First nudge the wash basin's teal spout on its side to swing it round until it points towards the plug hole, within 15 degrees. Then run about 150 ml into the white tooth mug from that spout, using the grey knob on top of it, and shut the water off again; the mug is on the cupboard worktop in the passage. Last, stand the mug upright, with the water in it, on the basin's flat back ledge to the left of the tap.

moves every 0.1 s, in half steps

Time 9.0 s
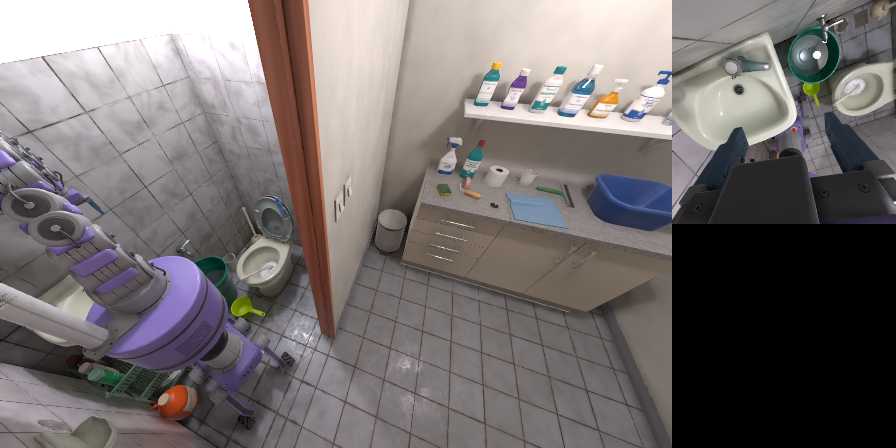C547 R222668421500600500554500584094e260567392

R502498499
R502502499
R502510499e497516502
R502522499e498528501
R503534501e498540501
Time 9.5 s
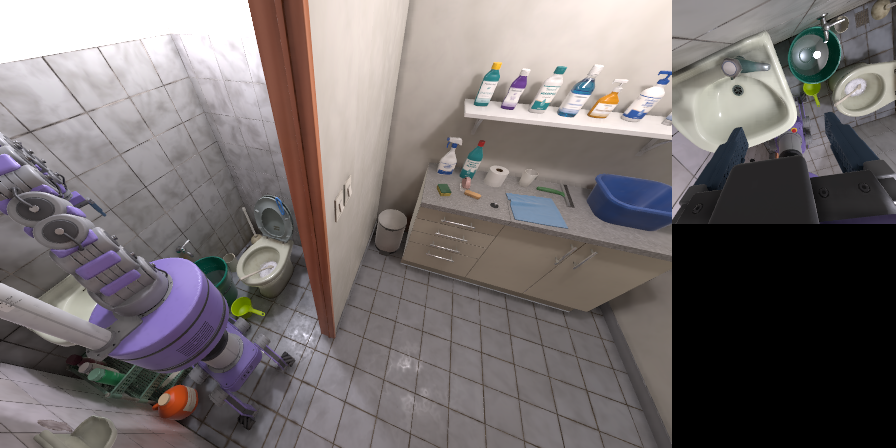C547 R222672421500600500554500584094e259570392

R503544501e497546502
R502550499e495550503
R502544499e497546502
R502538499e498542501
R502536499e498542501
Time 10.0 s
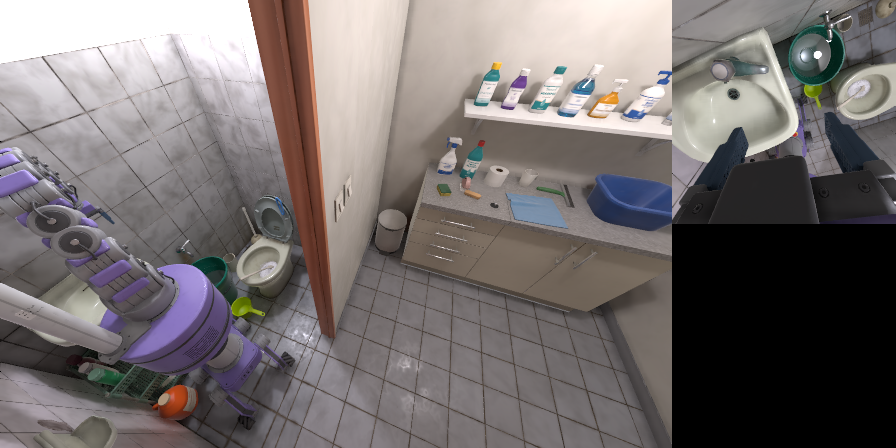C547 R222685421500600500554500584094e259582392

R502538499e498544501
R503538501e498544501
R503538501e498544501
R502538499e498544501
R502540499e497544502
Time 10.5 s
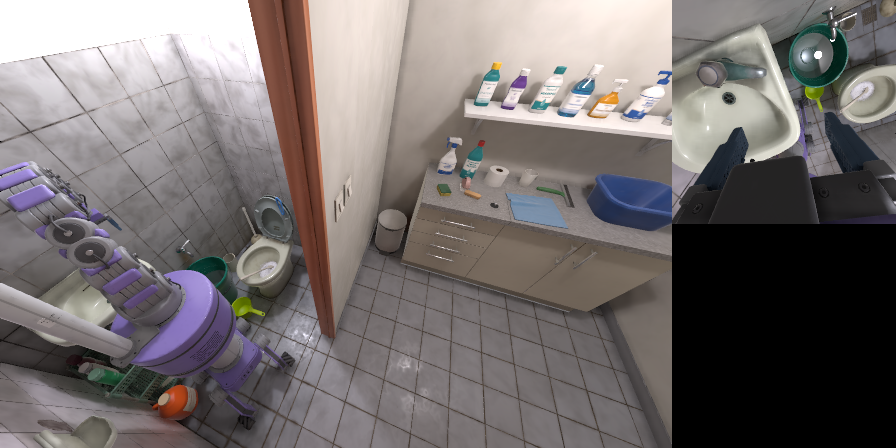C547 R222696421500600500554500584094e259593392

R502536499e497542502
R500538500e497542502
R500534500e498540501
R503534501e498540501
R504530499e500538500
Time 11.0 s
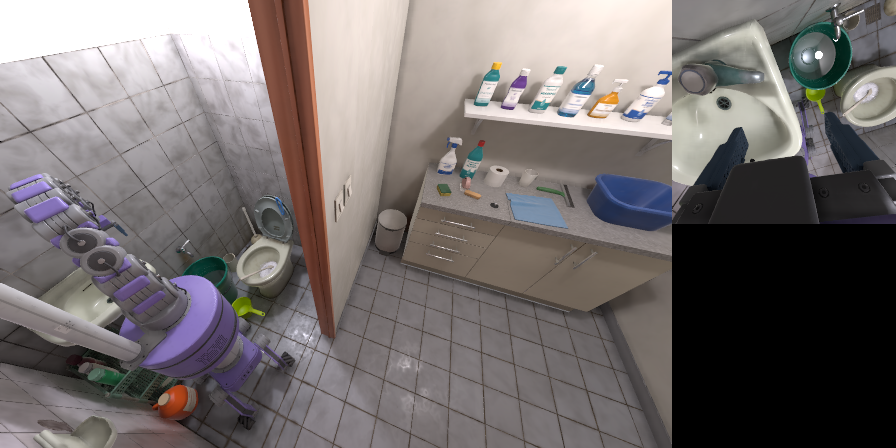C547 R222706421500600500554500584094e259604392

R502522499e502532499
hold
hold
hold
hold
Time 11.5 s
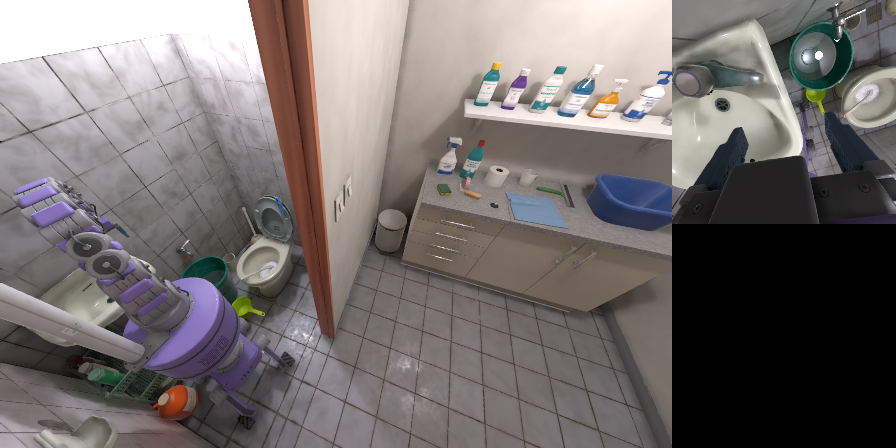C547 R222708421500600500554500584094e259608392

hold
R494500499502500503460
R484502499506498508460
R473506499507498514460
R463508499510498518460
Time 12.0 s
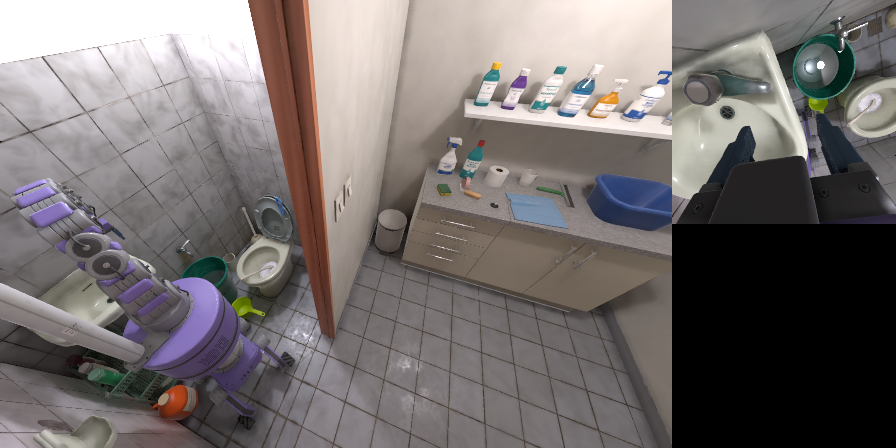C547 R218710421492600504553500585071e259608391

R458508500511496519460
R459508497512496518460
R458508500512498518460
R458508500511498519460
R461514500510496518461
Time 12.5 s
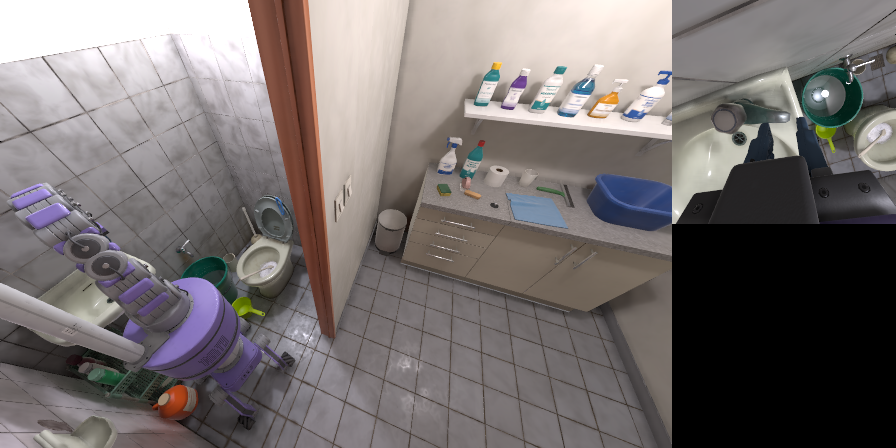C547 R206713421476596514551500586026e258610388

R464522501509496516500
R472538505
R478552508502500503500
R481558511
R482554510
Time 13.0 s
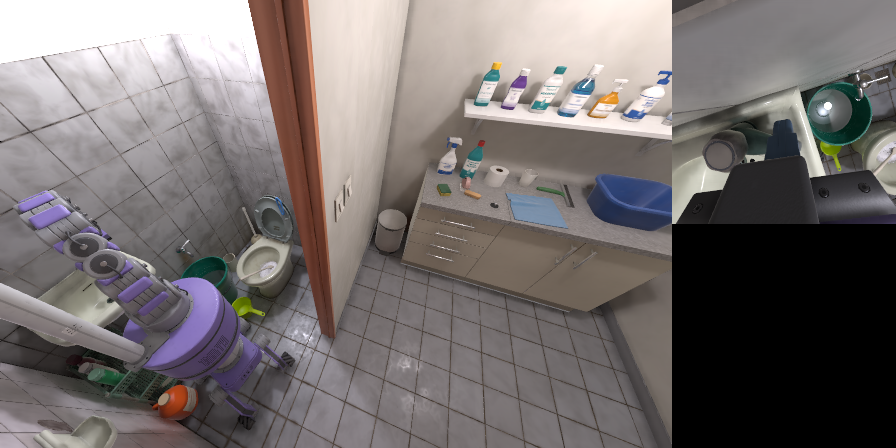C547 R198725423471594517550500587000e252619390

R487548509
R490538507
R498526501
R507516493
R521506485499500498500
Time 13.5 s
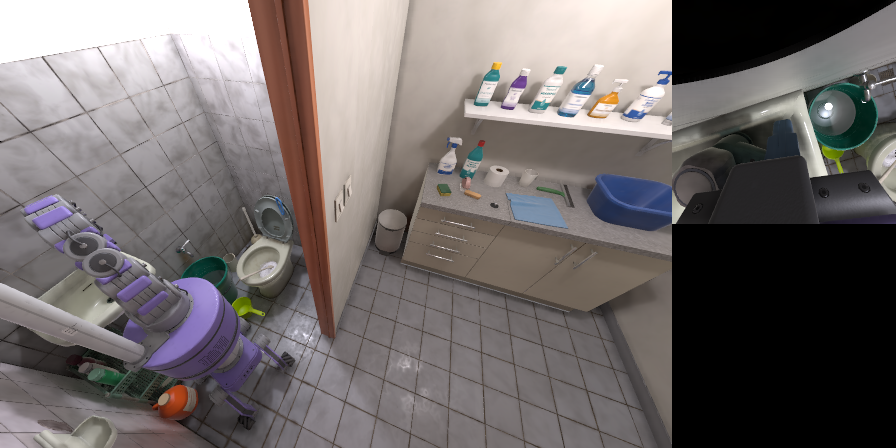C547 R197734424471594517549500587000e248627393

R535500476498500497500
R542498469495500493500
R543498463494500492500
R533496460496500491500
R525496456496500491500
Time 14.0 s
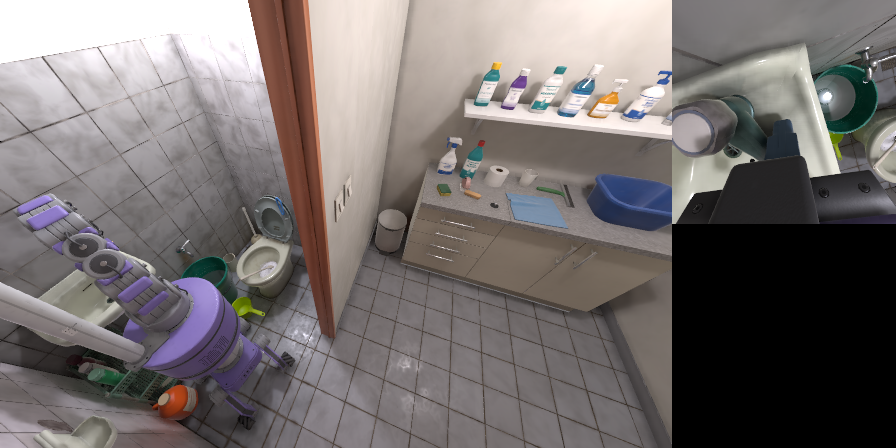C547 R206734414477596514550500587000e250624388

R518498451494500492500
R510498452494500492500
R502498450494500492500
R495498450494500492500
R489498452493500490500
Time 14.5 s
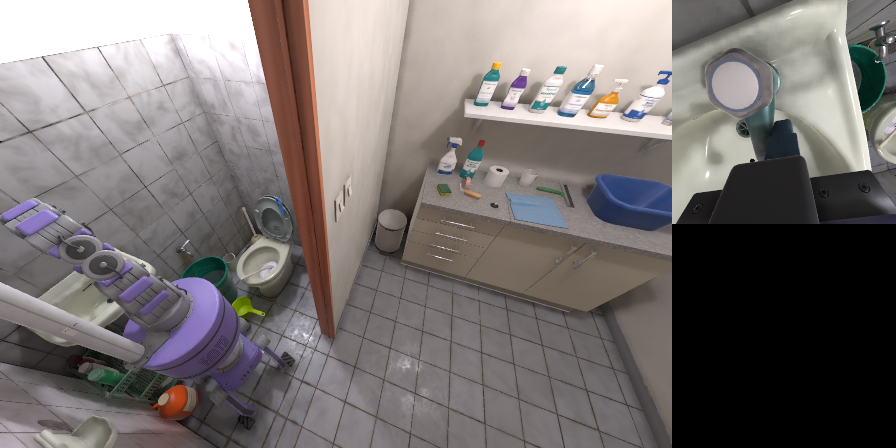C547 R207734401484598509550500587000e247622379

R484498455493500490500
R483498465495498493500
R487498477497498495500
R492496488
hold
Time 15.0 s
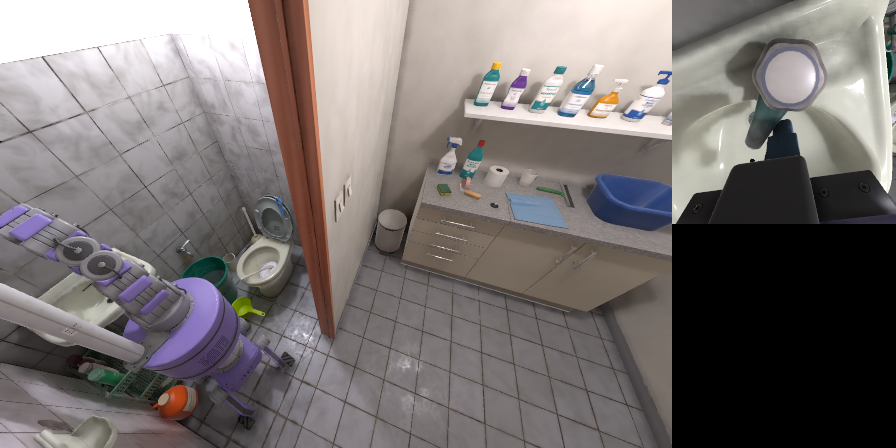C547 R204734395490599506549500587000e242623374

hold
R502484499
R507470500
R516444501
R525426505502500506540
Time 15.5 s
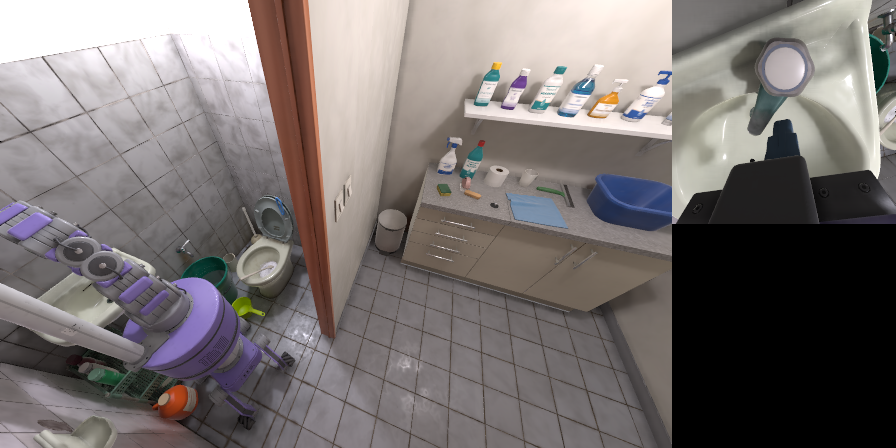C547 R206727395489599506549500587000e245618373

R535414512506502513540
R541412518510504518540
R549412522515504521540
R550412526518504526540
R553414524516504527540
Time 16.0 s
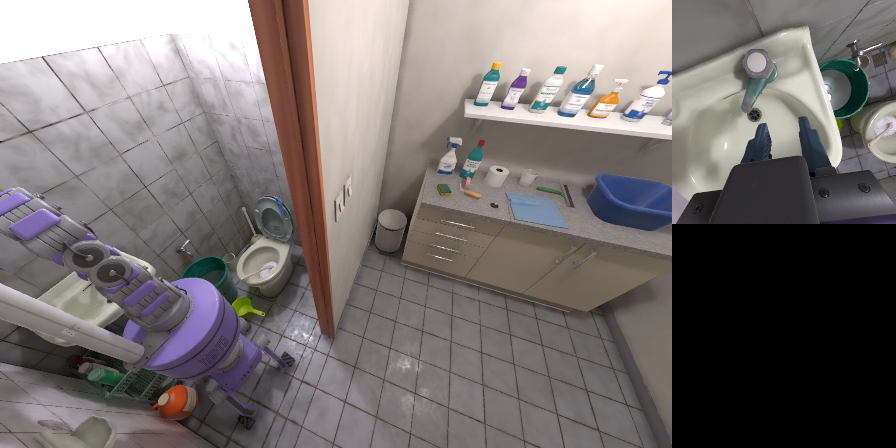C547 R218703400470593519552500585040e268600368

R547418523516504527540
R535436519514504520540
R525460512508504512540
R510480508
R504494502501500502500
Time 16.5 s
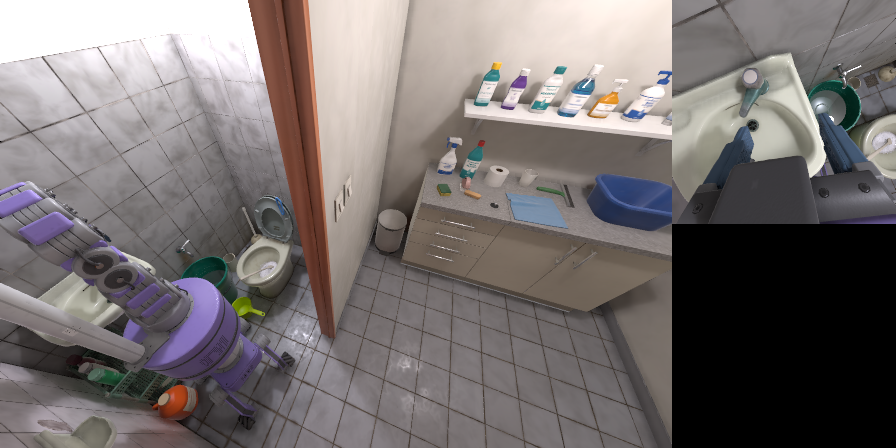C547 R225691404458587527554500584085e285593364

hold
hold
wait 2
R503496498
R503494498
hold
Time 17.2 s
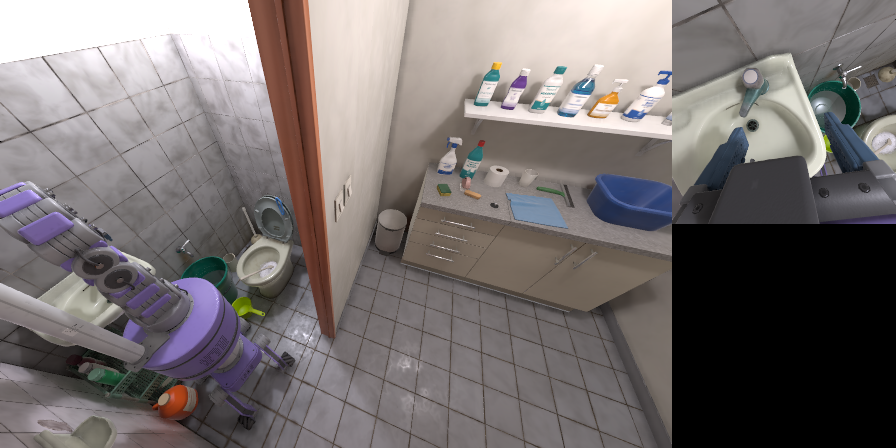C547 R225691404458587527554500584094e285592364

hold
hold
E495499
E482498
E460495
E435492
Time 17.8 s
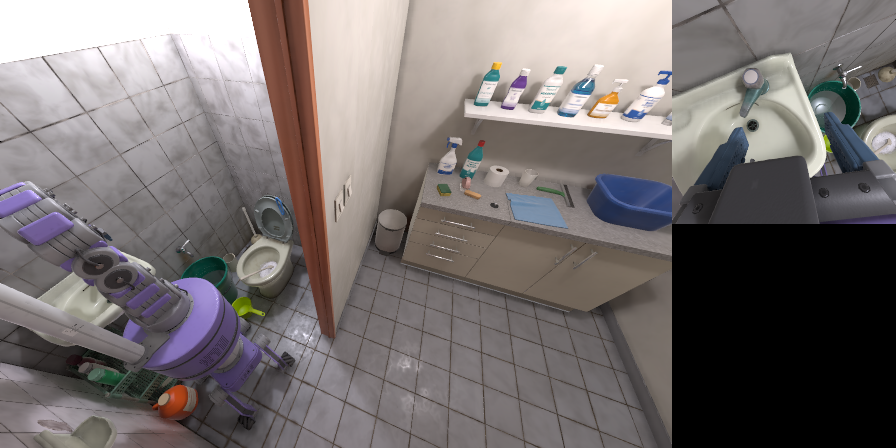C547 R225691404458587527554500584094e285592364

E409488
E386485
E365482
E347480
E334478
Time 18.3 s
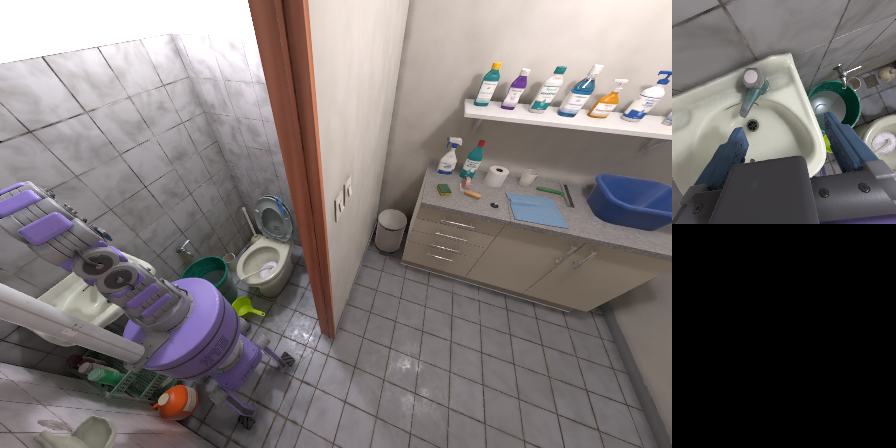C547 R225691404458587527554500584094e285592364

E325477
E320477
E320477
E326478
E335479
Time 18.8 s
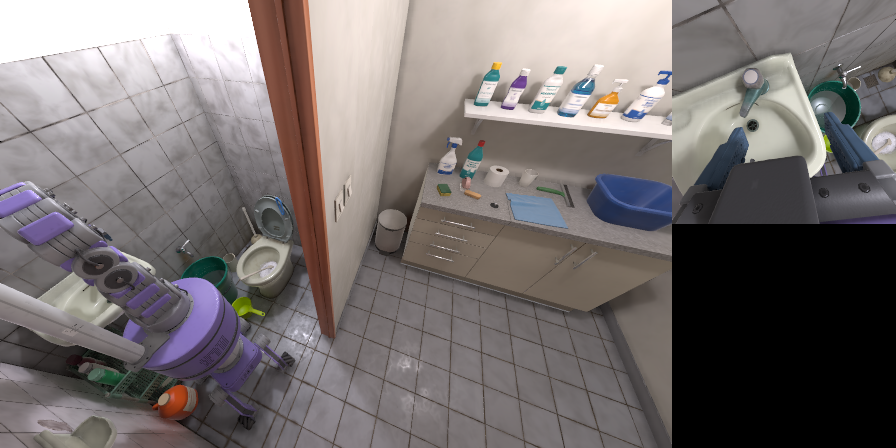C547 R225691404458587527554500584094e285592364

E349480
E367482
E388485
E412489
E439492
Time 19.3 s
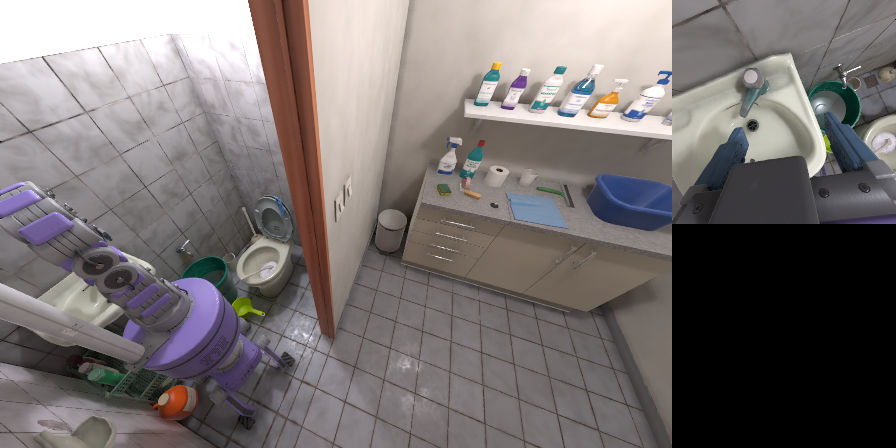C547 R225691404458587527554500584094e285592364

E465496
hold
hold
hold
hold
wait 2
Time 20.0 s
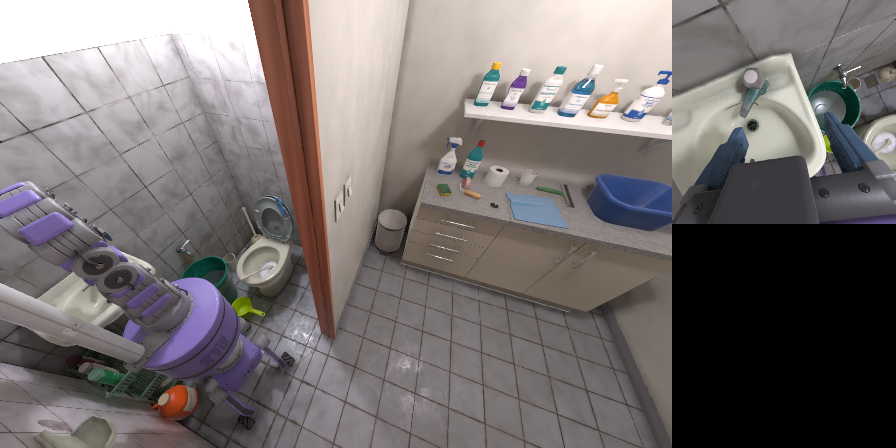C547 R225691404458587527554500584094e285592364

B499500501
B493497504
B481491510
B469485517
B459480523
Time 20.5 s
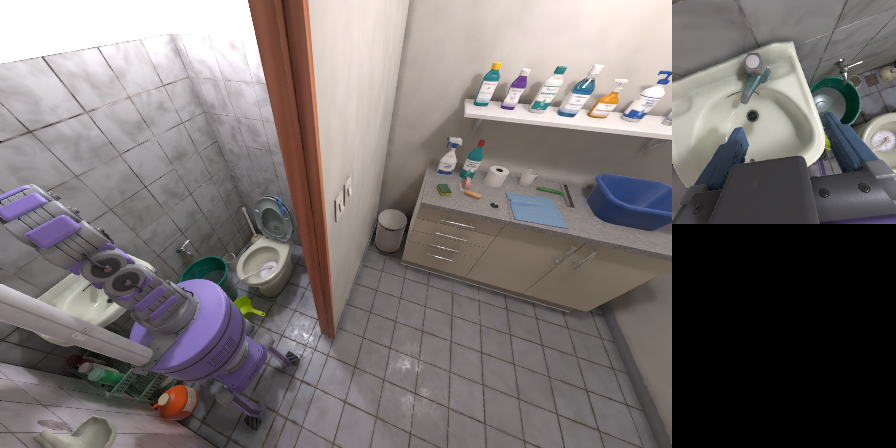C547 R232691397457587526551500586094e293592361

B451477527
B445475530
B443474532
B444474532
B449476529
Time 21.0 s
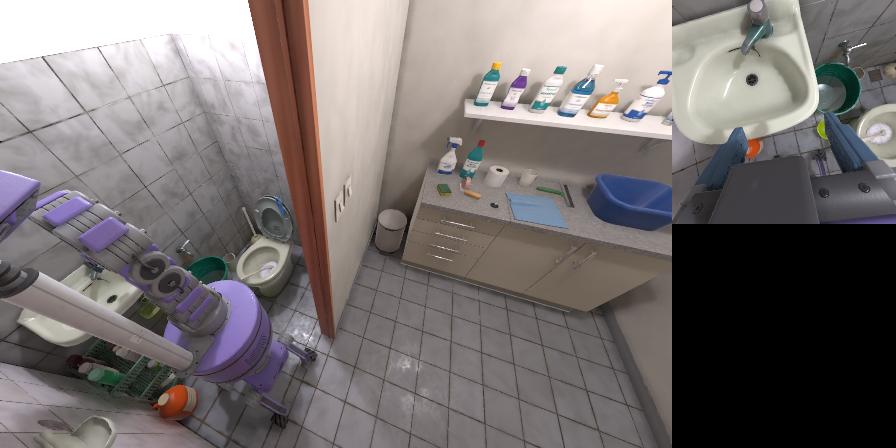C547 R256691384455587521542500591094e321592353

B455479525
B464484520
B476489514
B489495506
B496499501
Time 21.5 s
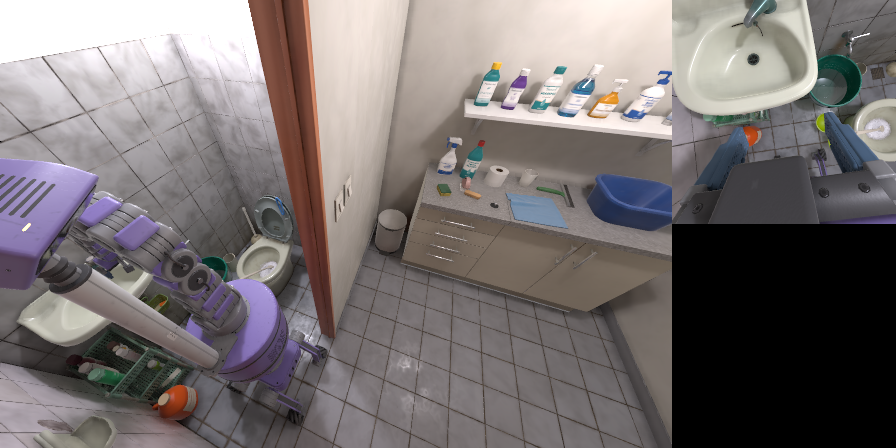C547 R271691377453587518536500593094e338592350

B495500500
B489500500
B484500500
B478500500
B473499500
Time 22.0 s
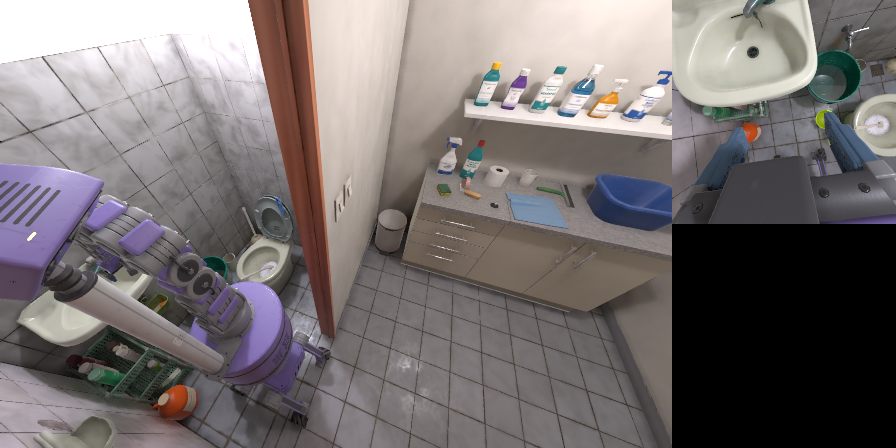C547 R278691373454587518536500593094e344592347

B468500500
B464500500
B459500499
B454500500
B450500500
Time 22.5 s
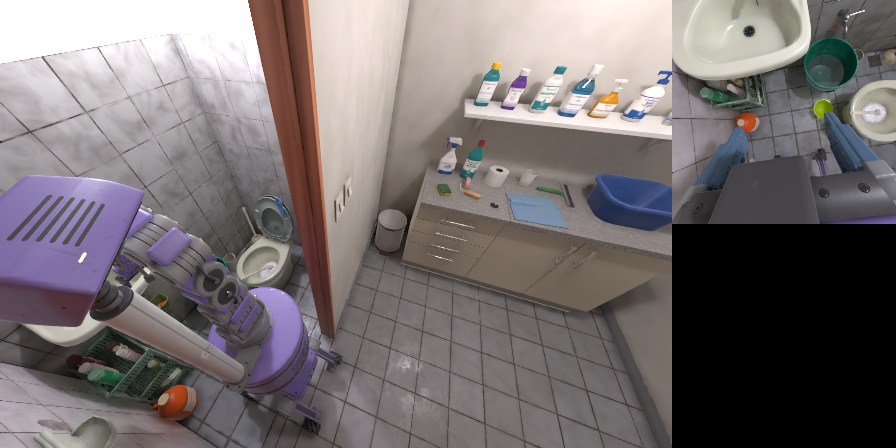C547 R298691366454587518536500593094e364592340

B447500500
B443500500
B439500500
B436500500
B434500500
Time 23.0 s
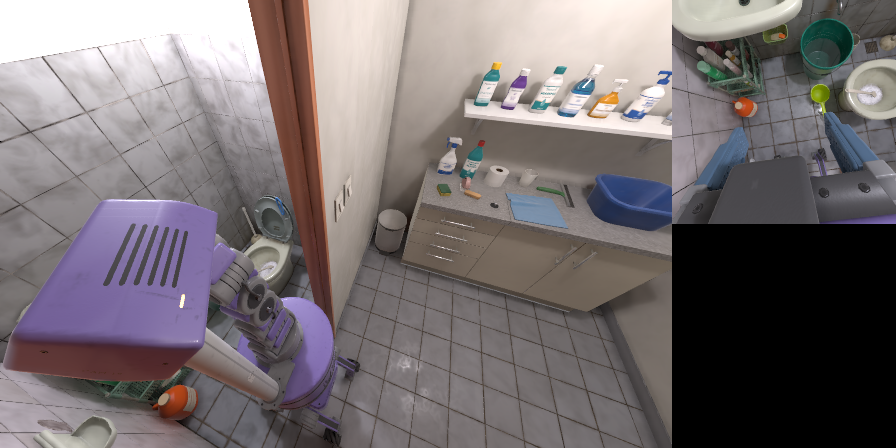C547 R329691354453587518536500593094e393592329

B432500499
B430500499
B428500500
B426500500
B426500500
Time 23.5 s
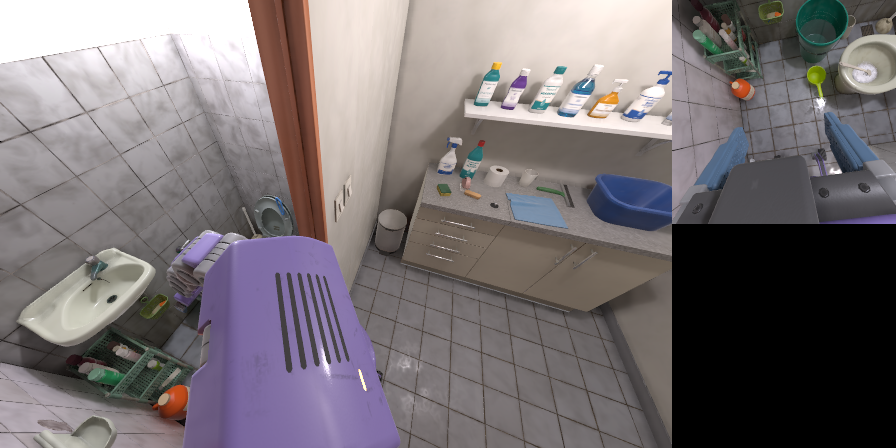C547 R365691340454587518536500593094e429592315

B425500500
B425500500
B425500500
B426500500
B427500500
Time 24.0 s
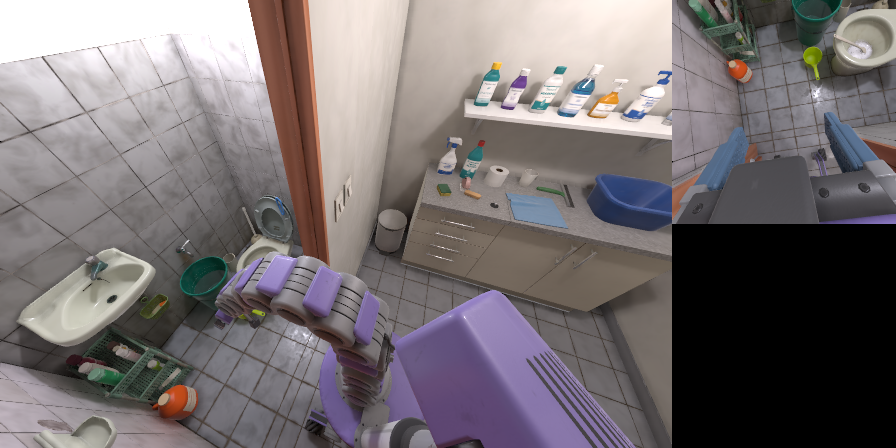C547 R403691326454587518536500593094e467592300

R504496501 B428500499
B430500499
B433500500
B435500500
B438500500
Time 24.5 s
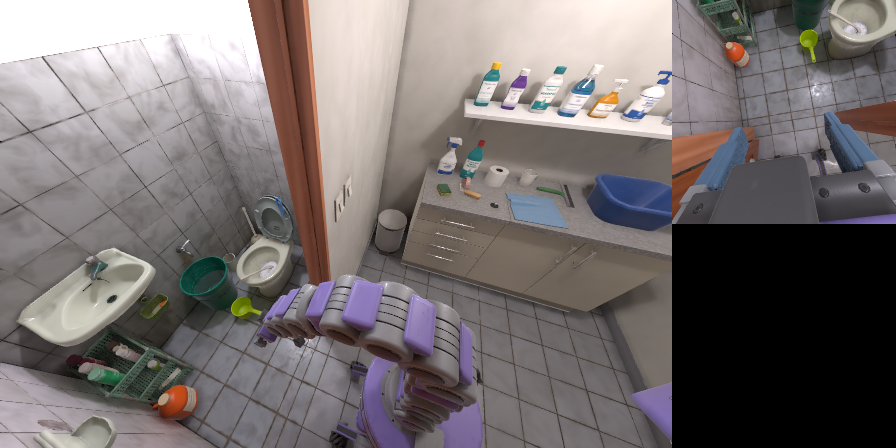C547 R437691313454587518536500593094e502592287

B441500500
B444500500
B447500500
B451500500
B456500500
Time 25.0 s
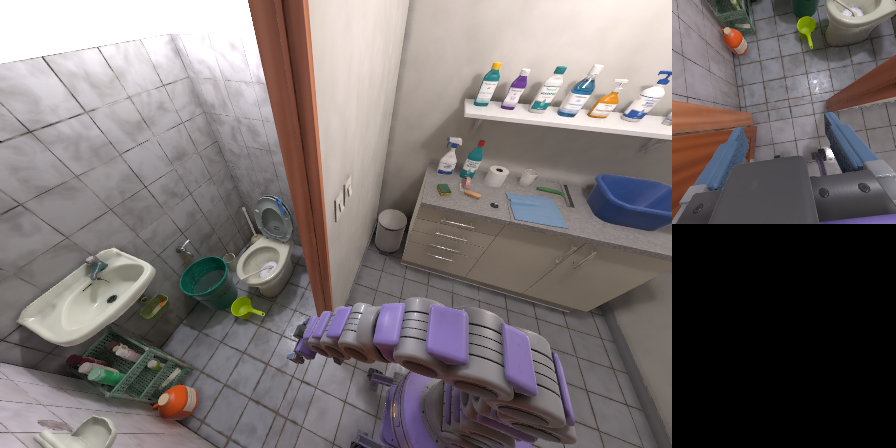C547 R464691302453587518536500593094e529592276

B461500500
B465500500
B470500500
B475501500
B480501500
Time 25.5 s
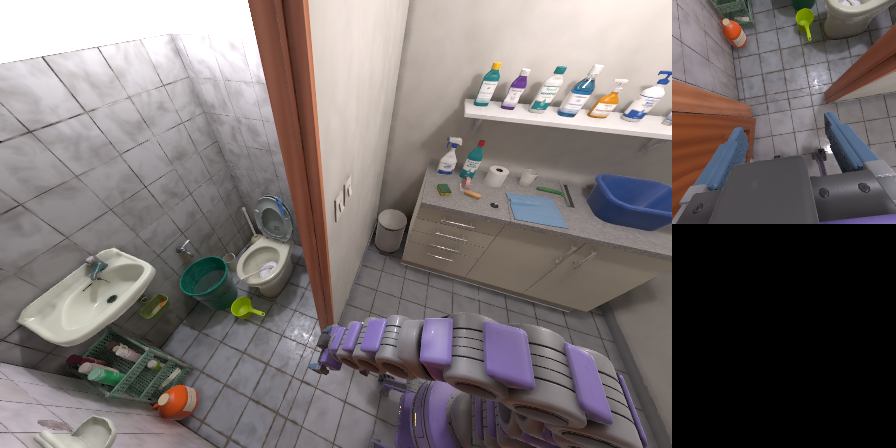C547 R480691296453587518536500593094e546592270

B485500500
B490499500
hold
hold
hold
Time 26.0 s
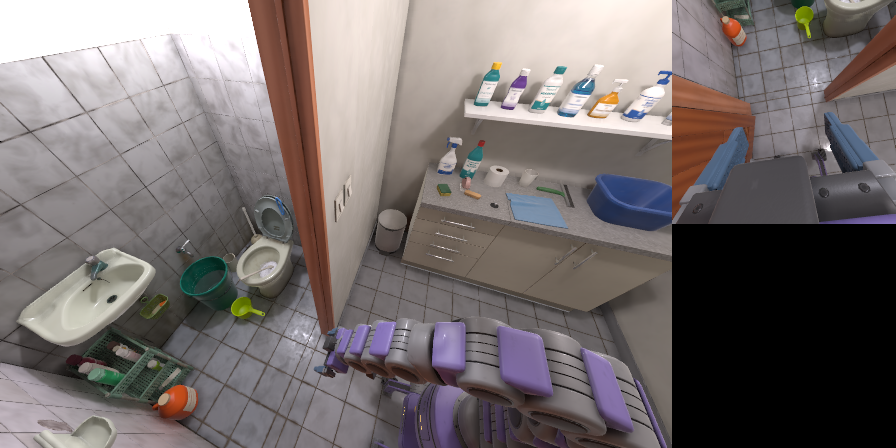C547 R483691295454587518536500593094e551592268

hold
hold
E508499
E524499
E547498
